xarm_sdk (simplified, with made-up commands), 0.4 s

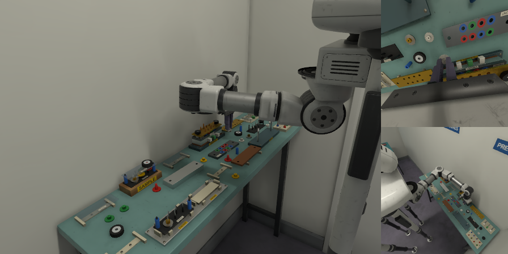R 666 -239 871, 1 0 -100, 7 100 0, 9. Base. Camera 85 733 1347, 59 -71 -39, -78 -62 -5
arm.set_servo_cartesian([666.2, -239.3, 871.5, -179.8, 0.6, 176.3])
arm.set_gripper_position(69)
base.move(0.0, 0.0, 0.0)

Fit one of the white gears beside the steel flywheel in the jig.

arm.set_servo_cartesian([644.1, -154.7, 906.9, -180.1, 0.4, 163.4])
arm.set_gripper_position(0)
base.move(-0.1, -0.2, 0.0)
